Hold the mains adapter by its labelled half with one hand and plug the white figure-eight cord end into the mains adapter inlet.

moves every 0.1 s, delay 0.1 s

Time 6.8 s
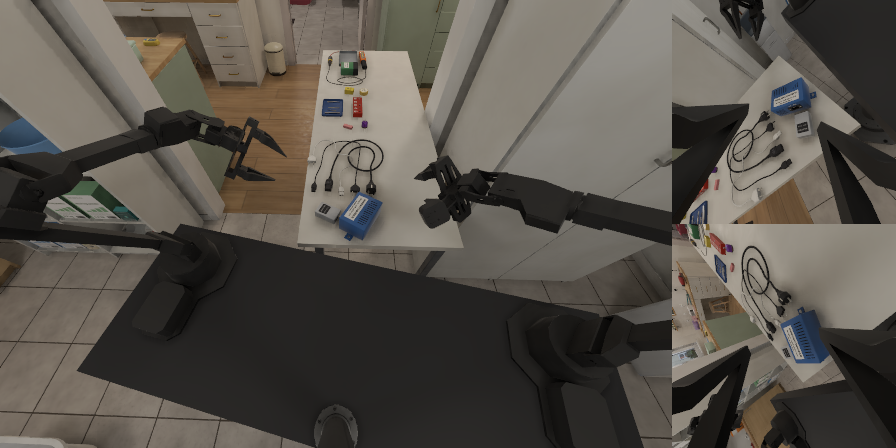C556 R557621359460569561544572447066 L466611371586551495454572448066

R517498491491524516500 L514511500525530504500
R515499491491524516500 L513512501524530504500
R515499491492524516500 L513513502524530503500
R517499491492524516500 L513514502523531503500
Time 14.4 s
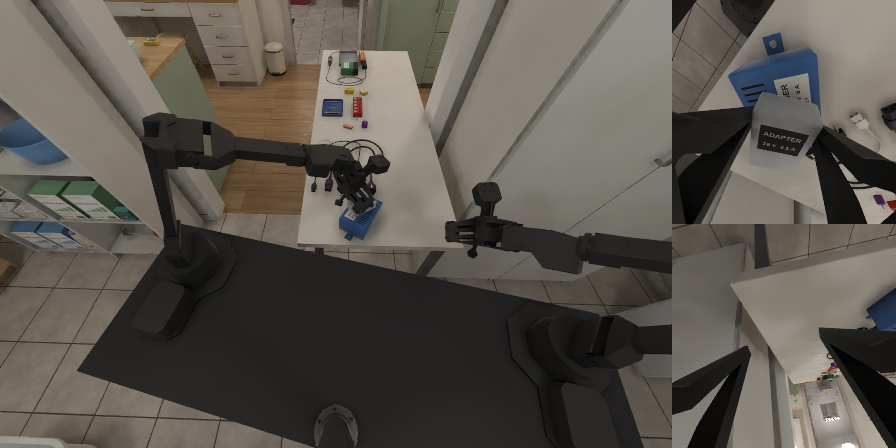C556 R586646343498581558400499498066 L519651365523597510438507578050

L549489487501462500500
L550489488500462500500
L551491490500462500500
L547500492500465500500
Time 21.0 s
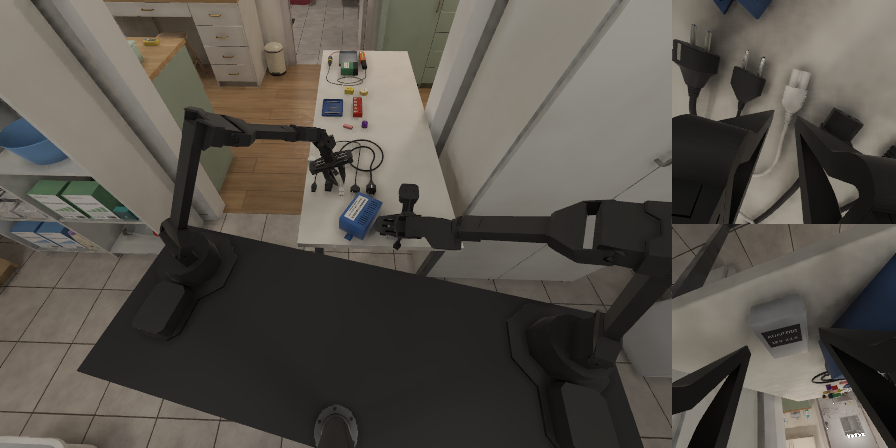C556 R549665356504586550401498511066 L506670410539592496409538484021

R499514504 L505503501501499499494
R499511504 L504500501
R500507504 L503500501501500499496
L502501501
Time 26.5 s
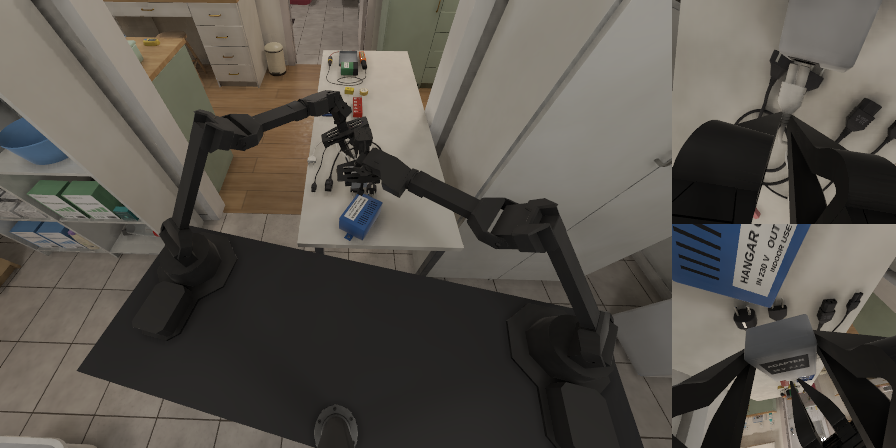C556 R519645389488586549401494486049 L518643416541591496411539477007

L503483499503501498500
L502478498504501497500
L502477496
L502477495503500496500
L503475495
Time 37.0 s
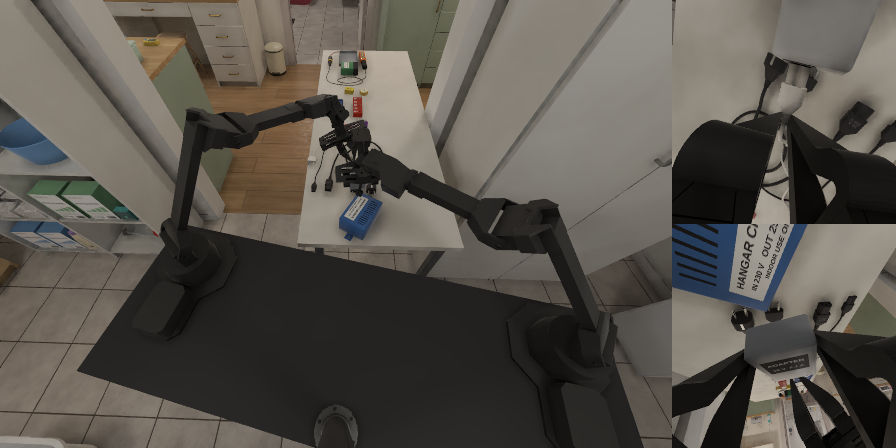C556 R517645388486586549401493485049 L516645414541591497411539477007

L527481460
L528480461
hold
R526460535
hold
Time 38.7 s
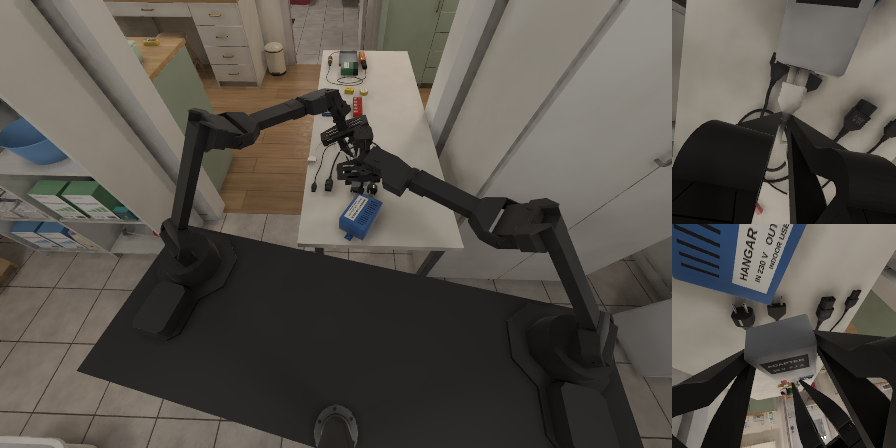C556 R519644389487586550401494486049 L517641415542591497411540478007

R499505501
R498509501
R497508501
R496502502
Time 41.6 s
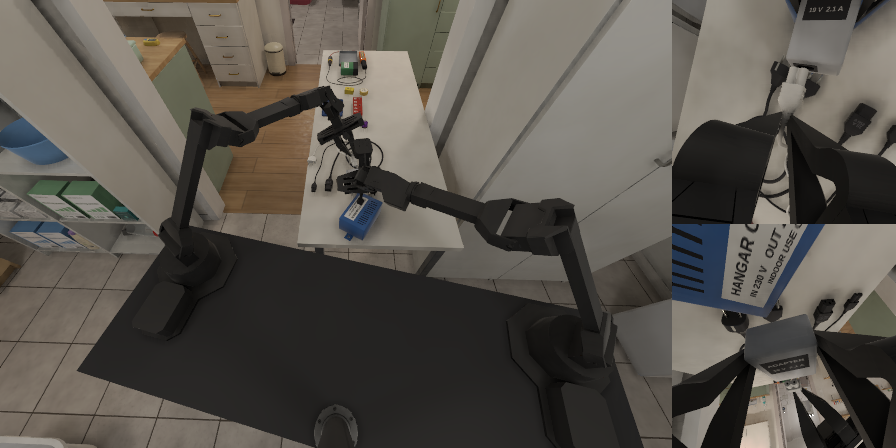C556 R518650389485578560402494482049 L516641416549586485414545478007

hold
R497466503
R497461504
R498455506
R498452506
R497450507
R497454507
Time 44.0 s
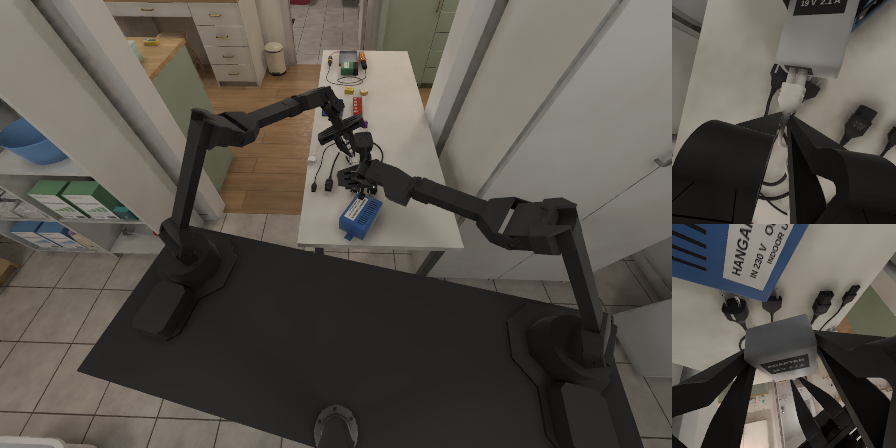C556 R518646390485578560402495482049 L516641415549586485413545479007

R505460514506502506500 L512492481499504499500
R511457521507503506500 L518491470499507499500
R516454526508504506500 L523492461498509499500
R517454528 L524492459
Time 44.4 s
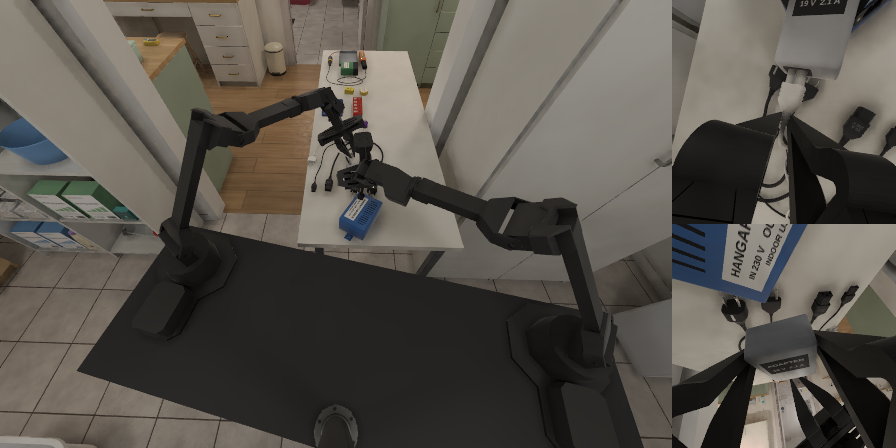C556 R518645390484579560402495482049 L516642414548586484413544478007

L524491460
R518454528509504506500
hold
L524489462499509498500
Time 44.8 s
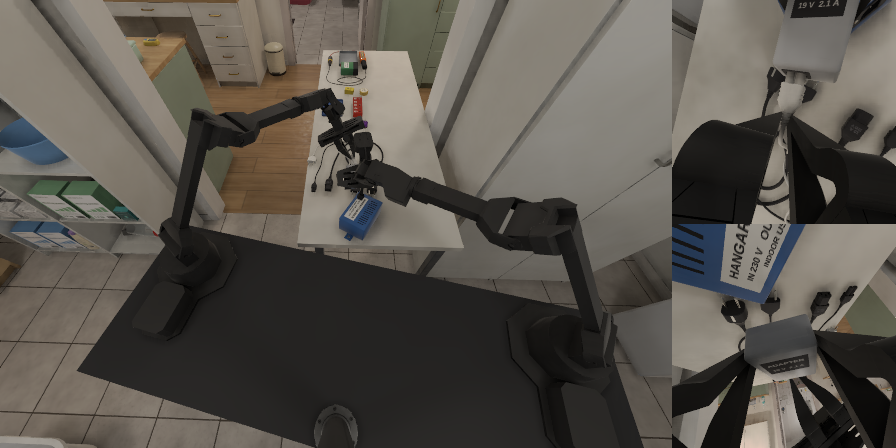C556 R518645390484579560402493482049 L516642414548586483413544478007

hold
R520453530 L526488460
R524450536510505505500 L530486450500511498500
R529447542511506505500 L535484438500512499500
R533444547512506506500 L536486431499513499500
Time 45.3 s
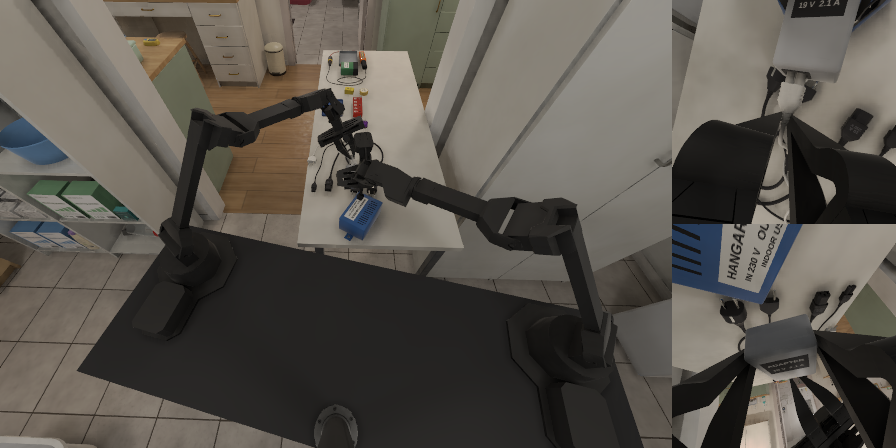C556 R517645390484578560402493482049 L516642414547586483413544478007

R536444550512507506500 L537489426497513499500
R535446548511507505500 L538493430495514498500
R535447547 L541494435495515497500
R538446550 L545491432495518497500
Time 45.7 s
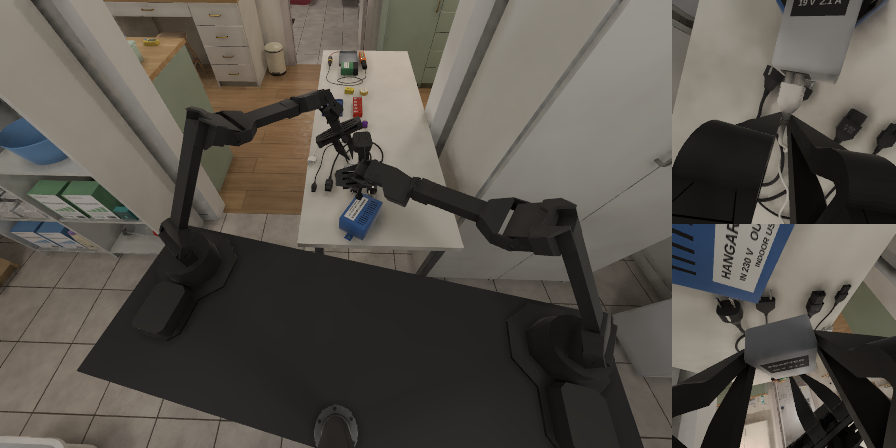C556 R516644390483578560402492482050 L514643413547587485413543476007

R540448552 L549490428496519498500
R538450549 L545491430496516498500
R536453545510506504500 L541492434497513498500
R536455544 L540492435
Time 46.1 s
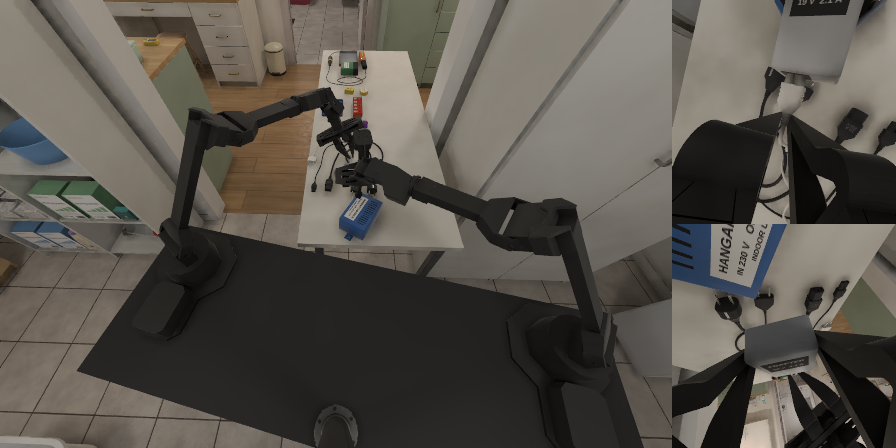C556 R516643390482577561402492482049 L515642413546587483412543478007

hold
hold
hold
R530459536508505503500 L534487453499511496500
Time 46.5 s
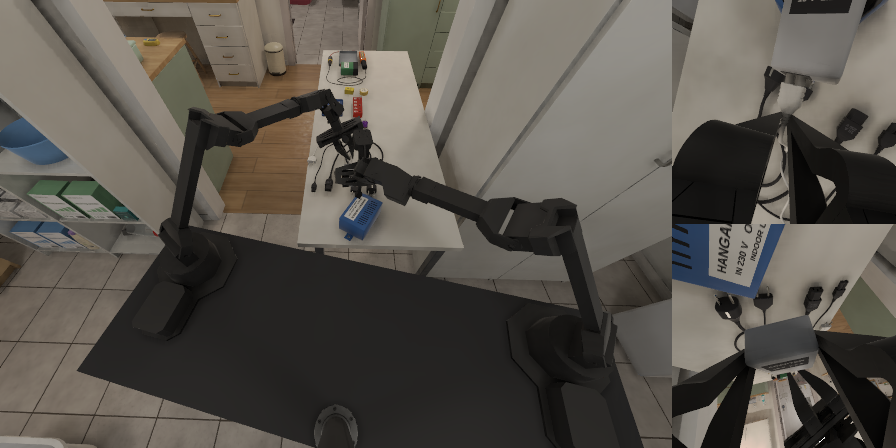C556 R516643390482577561402491482049 L515643413546587484412542477007

R522464527507503502500 L528485471501508496500
R515468518505502501500 L520484487502505496500
R508472509504501501500 L513483500503502495500
R504473506 L509486501503501496500
hold
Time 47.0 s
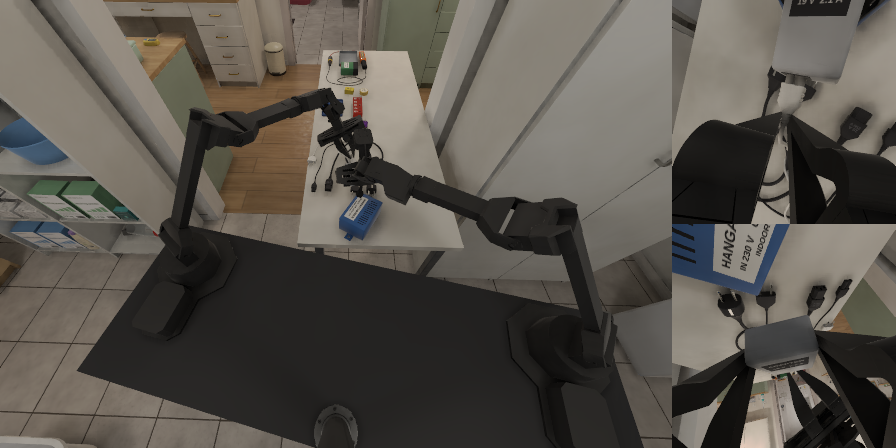C556 R517643391483577561402493482049 L516642414547587484413544478007

hold
hold
R509473515504502504500 L513487485500503498500
R518473526505504504500 L521487470498506498500
R527472534506506504500 L529486455497509498500
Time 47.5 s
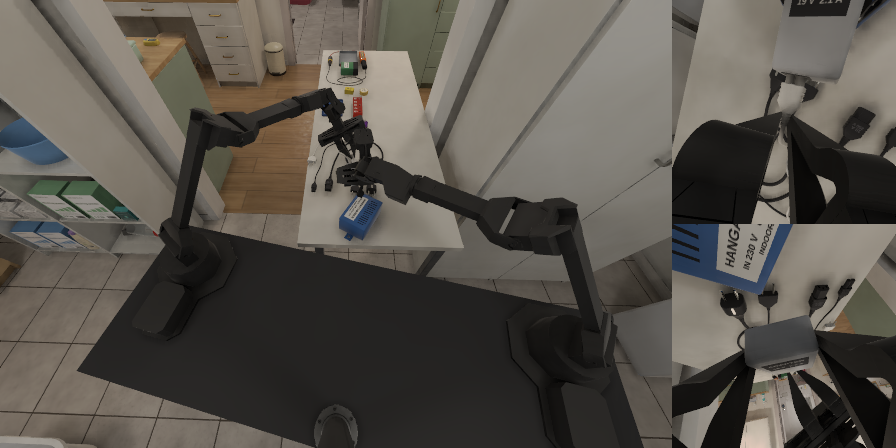C556 R517643391484578561402494482049 L516642414548587485413544478007

R535470542507507504500 L536485443496511498500
R540469546508508504500 L540485434497515497500
R543468549508508503500 L542486428497518497500
R542469546 L541487431497516497500
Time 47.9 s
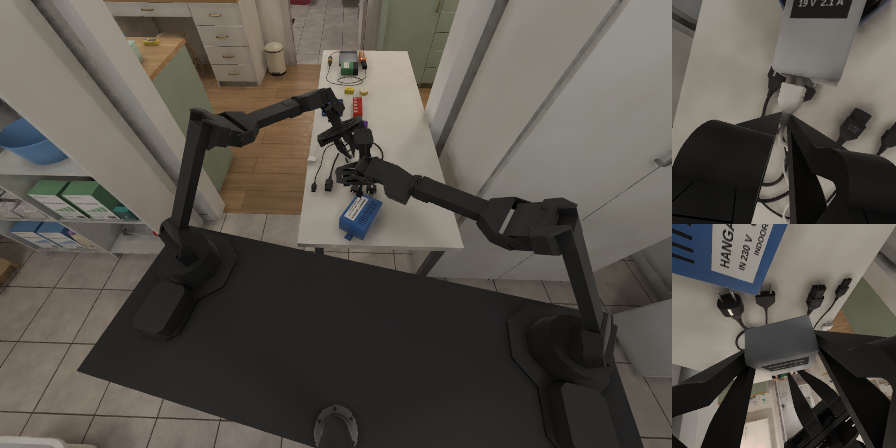C556 R517643391482577561402492482049 L516642414547587484413543478007

R540469544507508502500 L539488434496512498500
R542468546 L541486433497514497500
R544468548 L543484432498516496500
R542468546 L541484436
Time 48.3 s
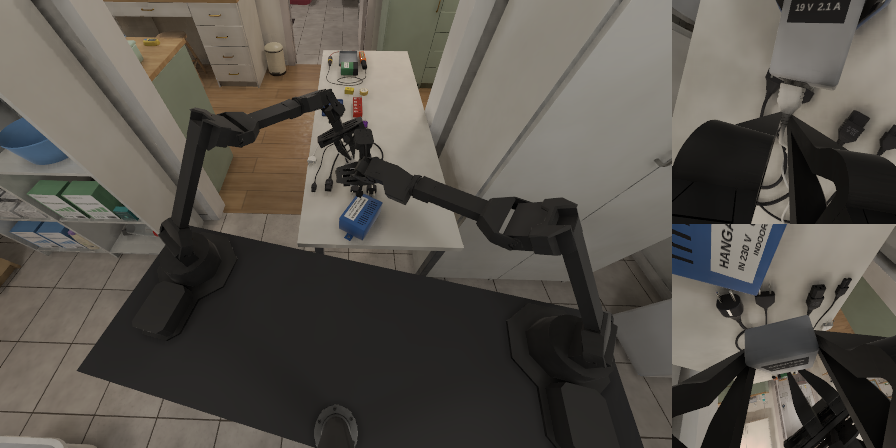C556 R517643391482577561402492482049 L516643413546587483412542477007

R539469544 L538485440498514496500
R538469543 L537485441
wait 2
R541468547 L540484436497513497500
R544468549508508502500 L543482433
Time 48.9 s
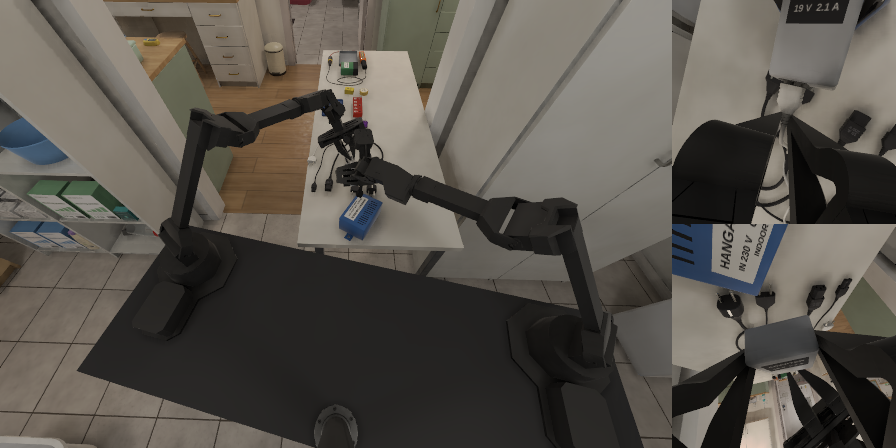C556 R517643391483577561402492482049 L516643413547587483412543478007

R543468548 L542481436498514496500
R542469546 L542480439499515496500
R543469548 L542482435498515496500
R545468550 L543485431496514497500
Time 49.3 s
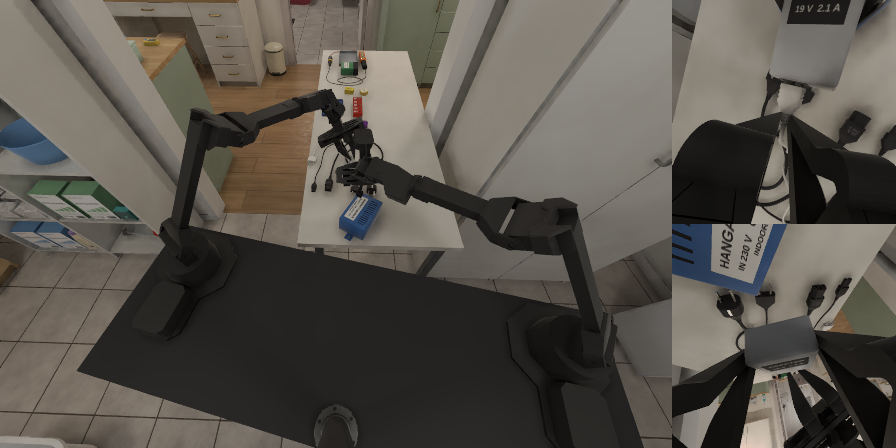C556 R517643391483577561402492483049 L516642413547587483412543478007

R546468550 L543486430497515497500
L544485431498517496500
R543469547 L542484437498516496500
R540470545507507502500 L539484442498514497500
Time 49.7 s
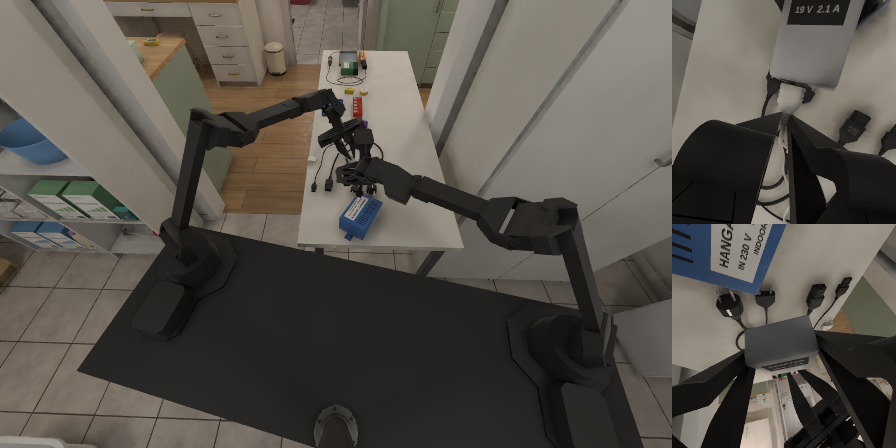C556 R517643391483577561402492483049 L516642413547587483412543478007

R539470544 L539484443498512497500
hold
hold
hold
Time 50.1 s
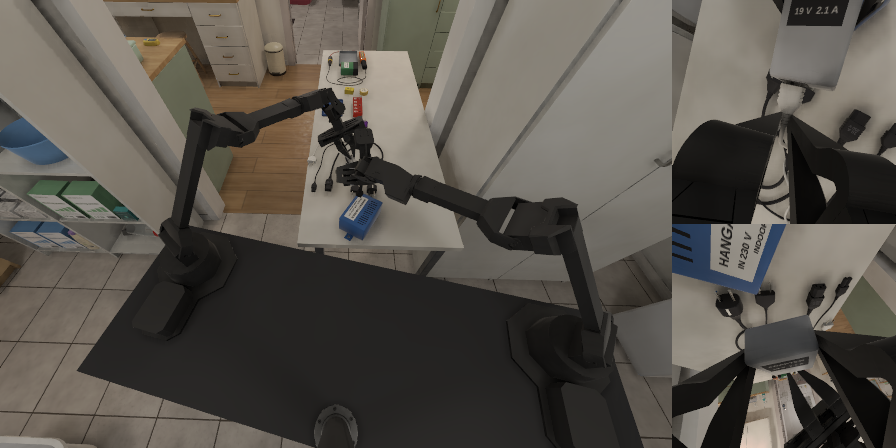C556 R517643391482577561402492483049 L516642413547587483412543479007

R532473534506505501500 L532486456499510496500
R524475524505504501500 L524485469500507496500
R514477513504502501500 L513486486502503496500
R504479503502500501500 L503486502503500496500
R499479498502499502500 L498485510504498497500
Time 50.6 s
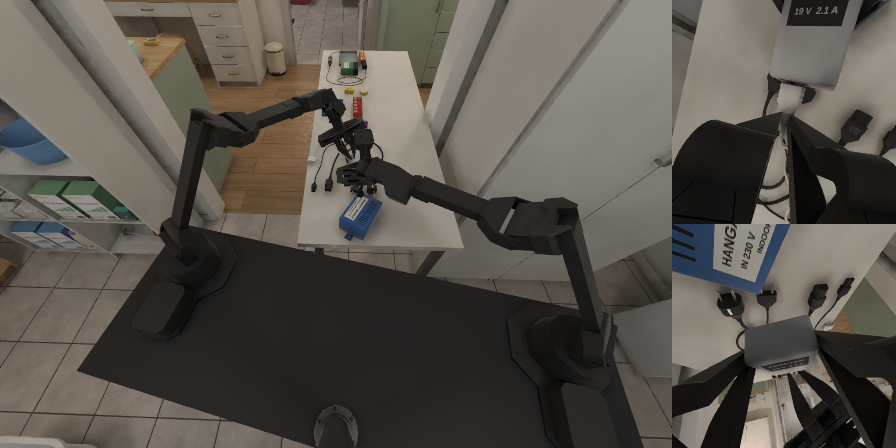C556 R517644391483577561402493482049 L516642413547587484413543478007

R495479494502499502500 L494483516504497497500
R494479494 L493483517504496497500
R495479495 L494483515
R498477500502500503500 L499483508503498497500
R502476505503501503500 L504484500502500497500
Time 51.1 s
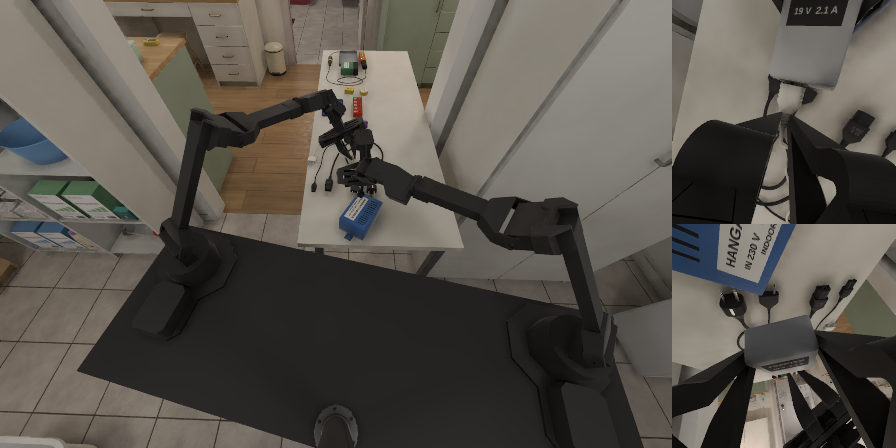C556 R518644391484577561402494482049 L516642413548586484413544479007

R502476506 L505484498502501498500
hold
hold
hold
R503476507 L505484499502501497524
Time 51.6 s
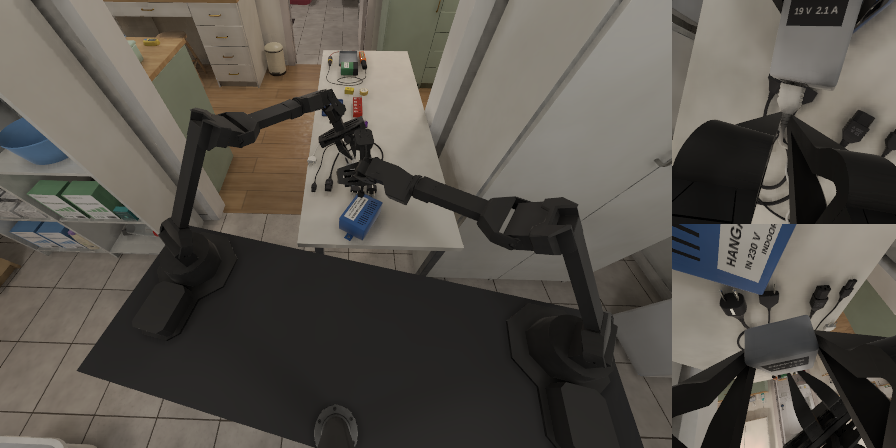C556 R518644391484577561402494482049 L516642413547587484413544478007

hold
hold
hold
L504482501
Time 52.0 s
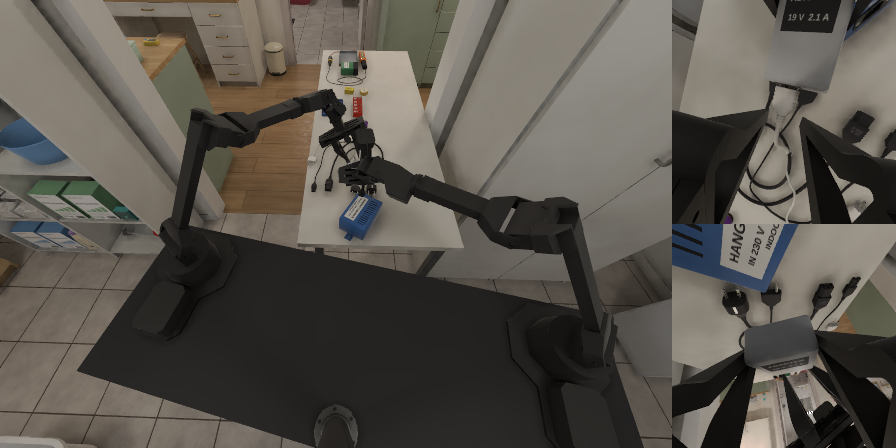C556 R519644392484577561402494483049 L517642413547587484413544479031

L499468503504500496500
L493453506
L480445506505500498500
R498476502 L467440506505499500500
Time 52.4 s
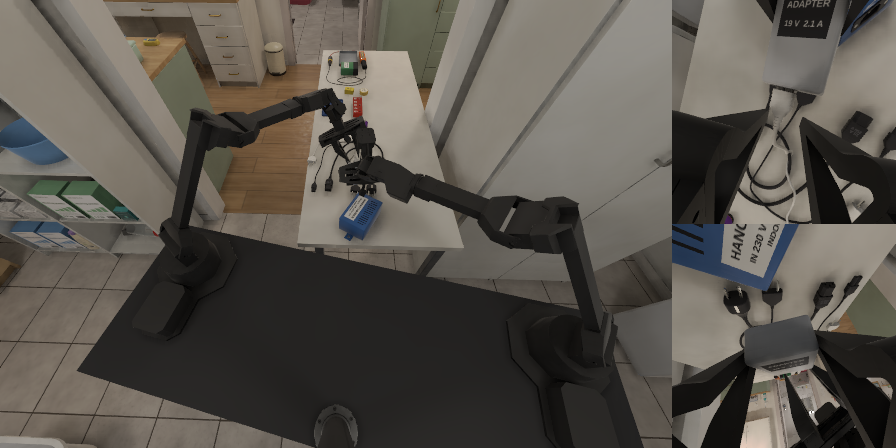C556 R519644392485577561402494483049 L516641412547587483412543479031

R504477504 L457445503506499503500
R512478506504499503500 L451453498506499506535
R524479511505499503500 L453460495506500507500
R534474517506499504500 L458464493506501506500
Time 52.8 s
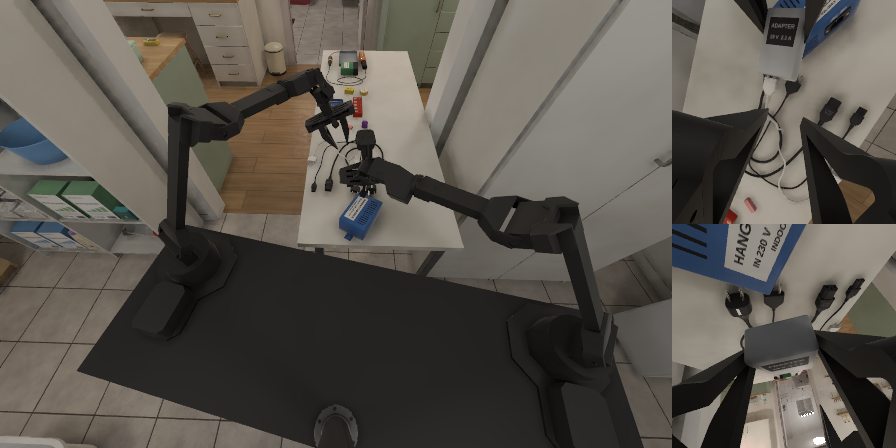C556 R520646392485578561402495482049 L505629413543589486411540480046

R541474521507499504500 L466469493506501504500
R544477522 L473474493505501503500
R545480521506499503500 L483478495
R543481519
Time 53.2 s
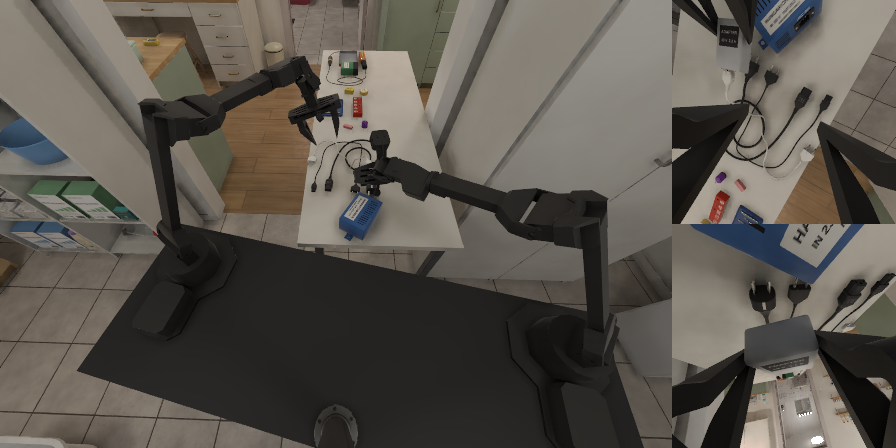C556 R532648396484577562402495481049 L493623412536593489408533482066

R542482518506499503500
R541484519506500503500
R539497520505500502500
R537510520504500501500
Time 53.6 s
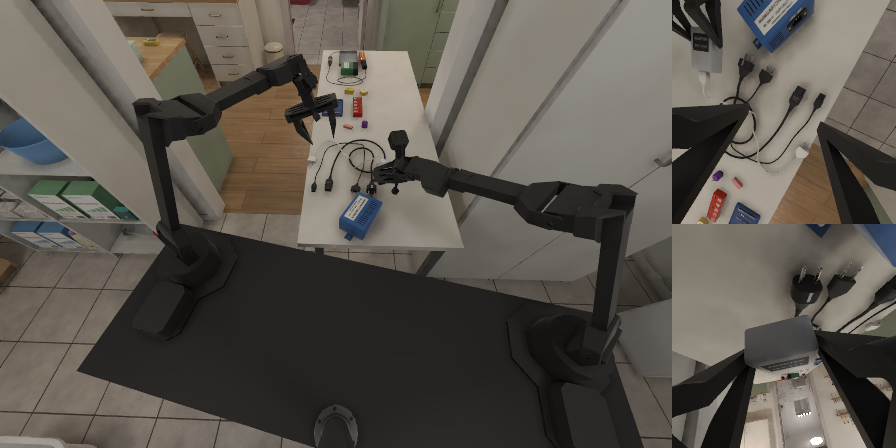C556 R546651401484577562402496480049 L492622411534593489407532482066

R529519518503500501500
R520526514502501501500 L497484500
R511531509
R504528505
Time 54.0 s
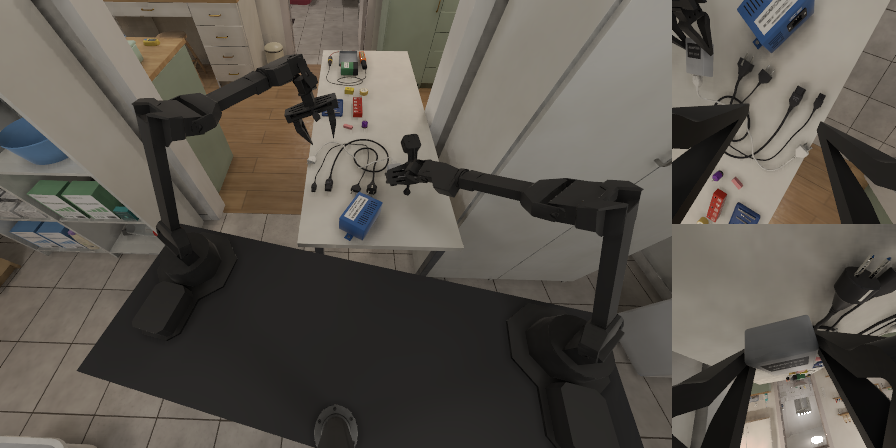C556 R556659406485576564402496481049 L492622411534593489407532482066

R501521503
R500515502
R500509501
R499504501
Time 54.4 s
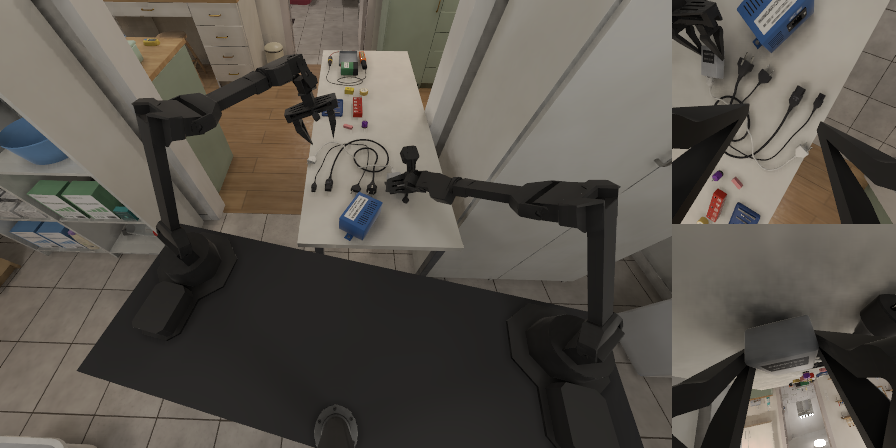C556 R558669406485576563402496482049 L492622411534593489407532482066

hold
R498497502
hold
hold
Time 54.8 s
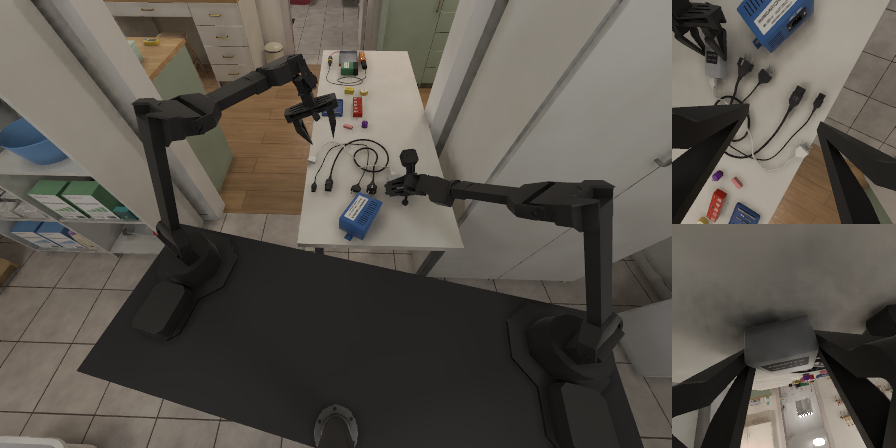C556 R558671406485576564402496481049 L492622411534593489407532482066

R498495501501500501517
R498492501502500501500
R497484502
R496475502503500502500
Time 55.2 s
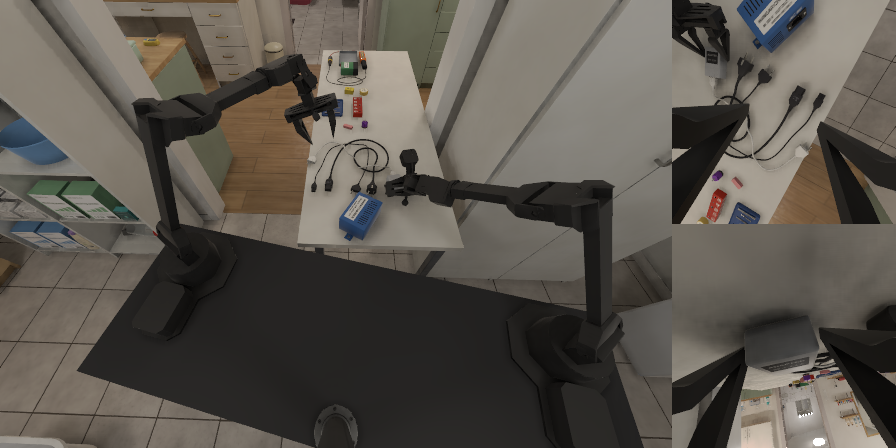C556 R558672406485575564402496482066 L491622411534593489407532482066

R495465501503499502500
R495453500
R497438495504499503500
R500430488
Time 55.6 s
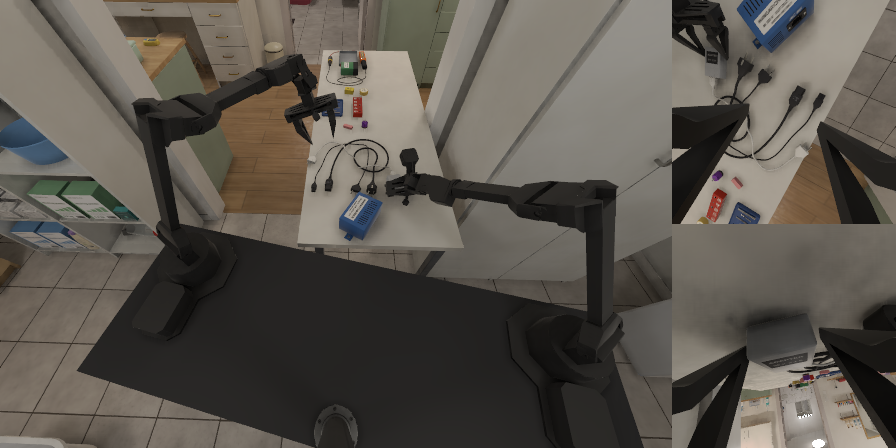C556 R558669406485576563402497481066 L491622411534593489407532482066

R507428479
R512432472503500503500
R515440469
R515448470
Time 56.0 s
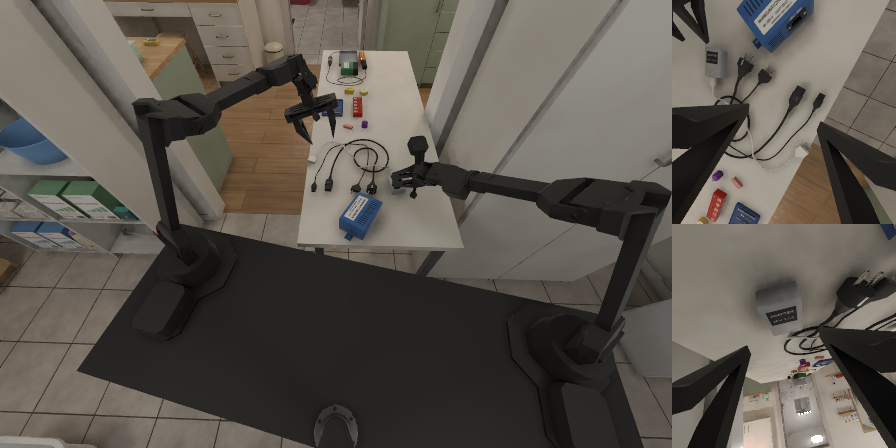C556 R560653400484576564402496480066 L491622411534593489407532482066

R512457475
R509465480
R505473487
hold
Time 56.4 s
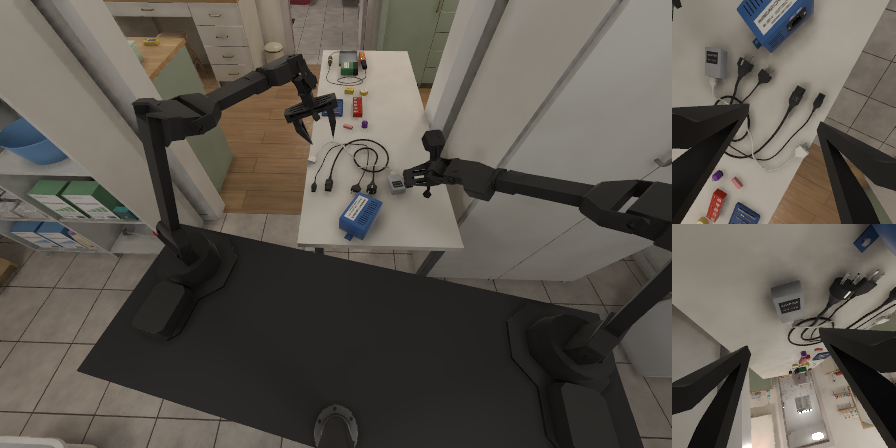C556 R565643391484576564402496481066 L491622411534593489407532482066

hold
hold
hold
hold
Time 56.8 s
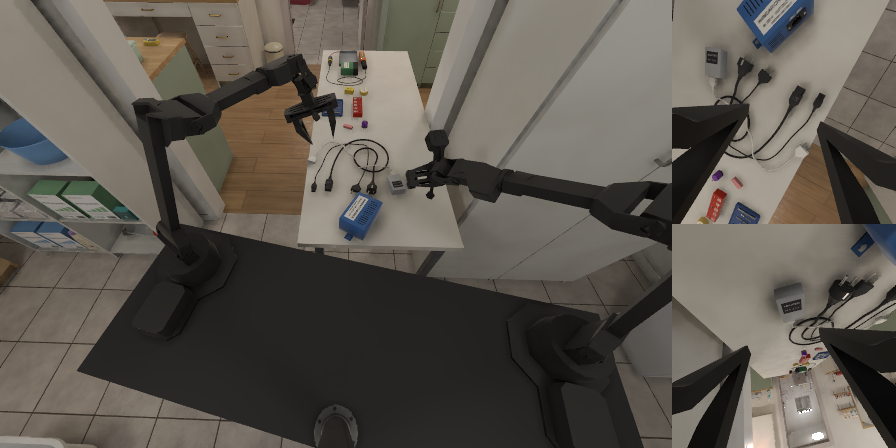C556 R566642389484576563402496481066 L491622411534593489407532482066

hold
hold
hold
hold
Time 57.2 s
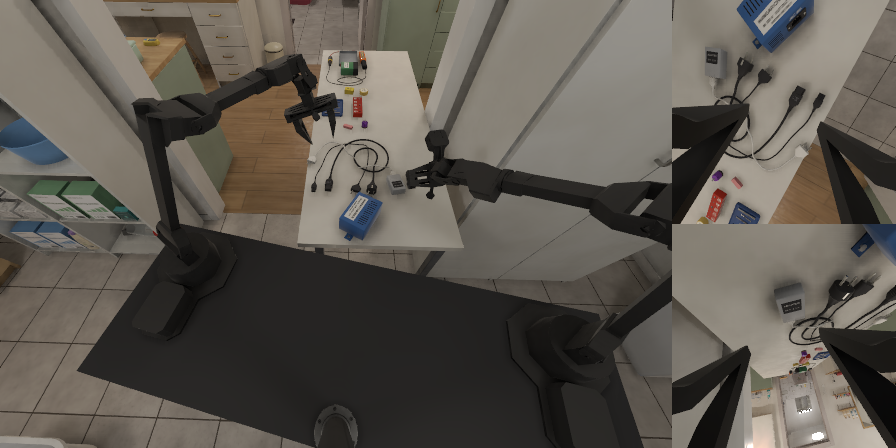C556 R566642389484576563402496481066 L491622411534593489407532482066

hold
hold
hold
hold
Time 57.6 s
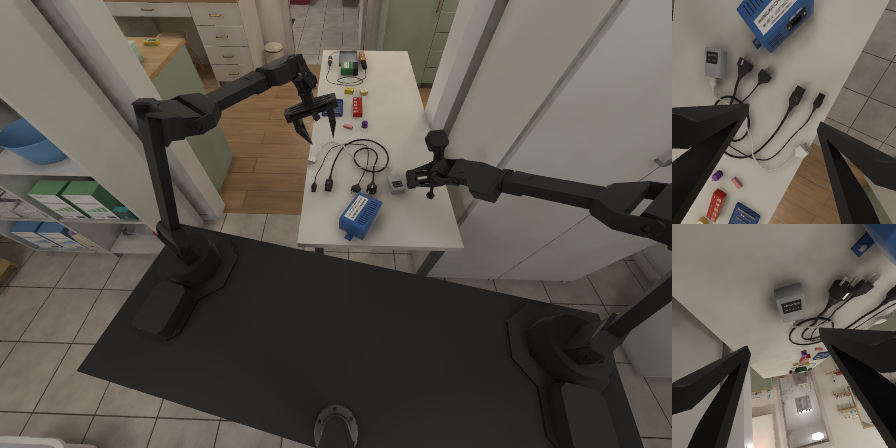C556 R566642389484576563402496481066 L491622411534593489407532482066

done
